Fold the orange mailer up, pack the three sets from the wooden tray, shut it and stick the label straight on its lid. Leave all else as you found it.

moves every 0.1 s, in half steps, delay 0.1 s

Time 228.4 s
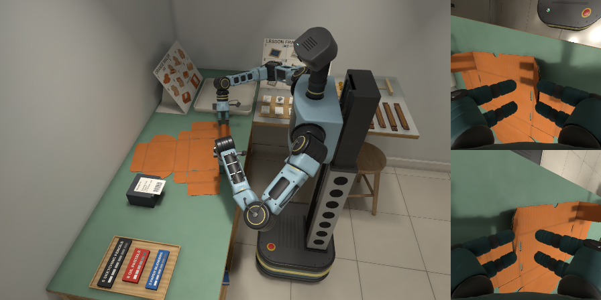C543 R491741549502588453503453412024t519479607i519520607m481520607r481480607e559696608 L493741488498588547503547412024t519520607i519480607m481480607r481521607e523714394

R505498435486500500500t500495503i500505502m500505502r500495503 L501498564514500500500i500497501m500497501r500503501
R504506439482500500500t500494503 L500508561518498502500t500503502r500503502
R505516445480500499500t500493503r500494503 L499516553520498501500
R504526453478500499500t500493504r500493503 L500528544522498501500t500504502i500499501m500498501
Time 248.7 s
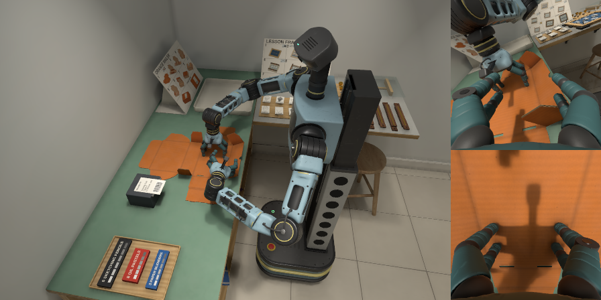C543 R480754515500600499401500516086t519450631i519552631m481552631r481449631e527703575 L491732480516524596590535476080t519548631i519452631m481453631r481556630e545719383

L447498509r500487502
R502516502i500498500 L447504511r500487502
Rm500498500 L449512511
L453516511
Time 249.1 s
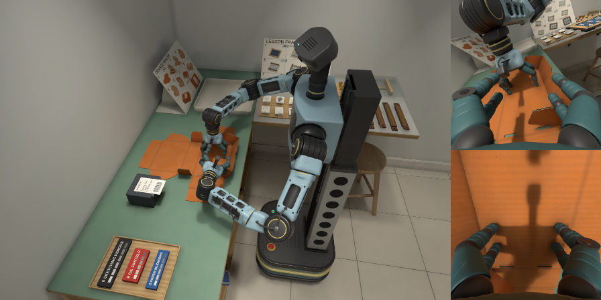C543 R480754515500600499401500516086t519449631i519552631m481552631r481449631e527703575 L483730482516521596591535477080t519548631i519452631m481453631r481545631e539721388

L459518508
Rt500499500m500498501 L465520507r500500501
Ri500498501 L473520508r500503500
Rt500499500 L478518505r500505499
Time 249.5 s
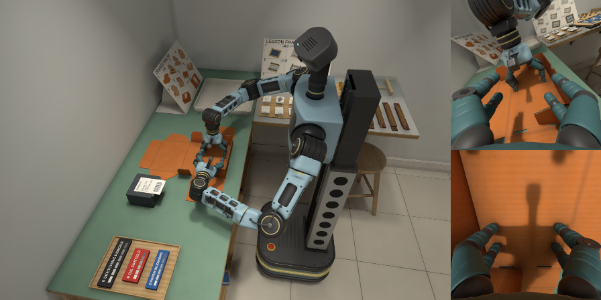C543 R479754515500600499401500516086t519449631i519551631m481551631r481448631e527703575 L476733483516521596591536477080t519548631i519452631m481453631r481540632e535722392

Lr500507499
Lr500507499
L494516501r500507499
Lr500508499
